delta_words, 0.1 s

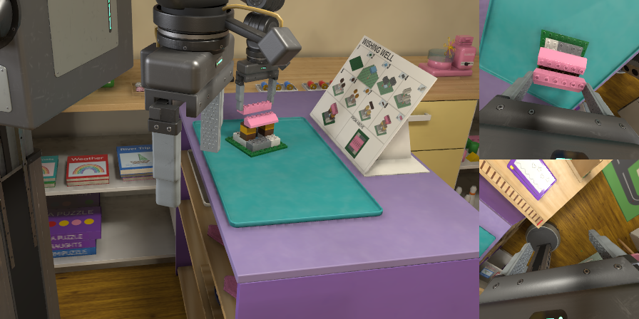R -34 247 479, 0 100 0, -26 0 -96, 110. L 73 532 1420, 0 100 0, -82 0 -58, 95. Base. Camera 1437, 2 45 89, 100 -5 0

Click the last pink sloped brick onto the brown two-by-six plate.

R right 0 L right 1 down 4 close 8
